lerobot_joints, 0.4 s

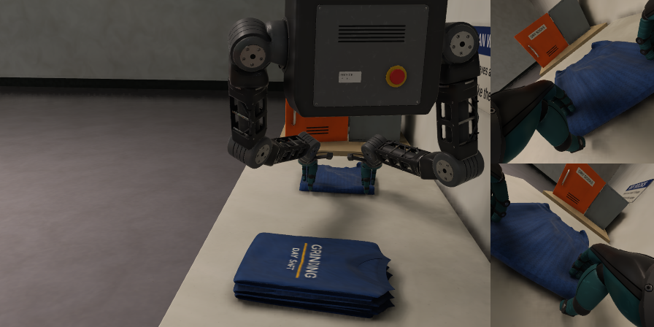R joints -2 14 -17 95 -18 -53 44, 525 -235 831, 14 -4 -99, 95 -27 14, 50, tips 15 14 124, 21 79 125, 4 80 126, -13 81 122. L joints 25 1 -47 67 -7 -44 37, 583 -44 832, 14 -4 -99, -95 28 -15, 50, tips 15 -14 124, 21 -79 126, 4 -79 125, -13 -80 122. Torso joints 489. Base. Camera -1169 388 1419, 96 -10 -27, -11 -99 0
{"right_j1.pos": -1.9, "right_j2.pos": 13.5, "right_j3.pos": -17.4, "right_j4.pos": 95.2, "right_j5.pos": -17.6, "right_j6.pos": -53.4, "right_j7.pos": 44.2, "right_grip.pos": 52, "right_thumb_x.pos": 14.6, "right_thumb_y.pos": 14.3, "right_thumb_z.pos": 124.0, "right_index_x.pos": 20.8, "right_index_y.pos": 78.8, "right_index_z.pos": 125.1, "right_middle_x.pos": 3.7, "right_middle_y.pos": 79.7, "right_middle_z.pos": 125.5, "right_ring_x.pos": -12.8, "right_ring_y.pos": 80.5, "right_ring_z.pos": 122.0, "left_j1.pos": 24.9, "left_j2.pos": 1.0, "left_j3.pos": -47.0, "left_j4.pos": 66.7, "left_j5.pos": -7.4, "left_j6.pos": -44.4, "left_j7.pos": 37.4, "left_grip.pos": 52, "left_thumb_x.pos": 15.3, "left_thumb_y.pos": -13.9, "left_thumb_z.pos": 124.4, "left_index_x.pos": 21.1, "left_index_y.pos": -79.0, "left_index_z.pos": 125.6, "left_middle_x.pos": 4.2, "left_middle_y.pos": -79.1, "left_middle_z.pos": 125.2, "left_ring_x.pos": -12.7, "left_ring_y.pos": -79.9, "left_ring_z.pos": 121.8, "t1.pos": 488.8, "forward.pos": 0.0, "left.pos": 0.0, "turn_left.pos": 0.0}

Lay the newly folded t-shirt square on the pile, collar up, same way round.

{"right_j1.pos": -1.8, "right_j2.pos": 13.2, "right_j3.pos": -17.5, "right_j4.pos": 93.8, "right_j5.pos": -18.2, "right_j6.pos": -52.2, "right_j7.pos": 44.7, "right_grip.pos": 52, "right_thumb_x.pos": 14.6, "right_thumb_y.pos": 14.1, "right_thumb_z.pos": 124.0, "right_index_x.pos": 20.8, "right_index_y.pos": 79.0, "right_index_z.pos": 125.1, "right_middle_x.pos": 3.7, "right_middle_y.pos": 79.7, "right_middle_z.pos": 124.8, "right_ring_x.pos": -12.8, "right_ring_y.pos": 80.4, "right_ring_z.pos": 122.0, "left_j1.pos": 24.8, "left_j2.pos": 0.6, "left_j3.pos": -46.9, "left_j4.pos": 65.0, "left_j5.pos": -8.2, "left_j6.pos": -42.9, "left_j7.pos": 37.9, "left_grip.pos": 52, "left_thumb_x.pos": 15.3, "left_thumb_y.pos": -13.7, "left_thumb_z.pos": 124.6, "left_index_x.pos": 21.1, "left_index_y.pos": -78.9, "left_index_z.pos": 125.6, "left_middle_x.pos": 4.2, "left_middle_y.pos": -78.7, "left_middle_z.pos": 125.2, "left_ring_x.pos": -12.7, "left_ring_y.pos": -79.8, "left_ring_z.pos": 121.8, "t1.pos": 488.8, "forward.pos": 0.1, "left.pos": -0.1, "turn_left.pos": 0.0}
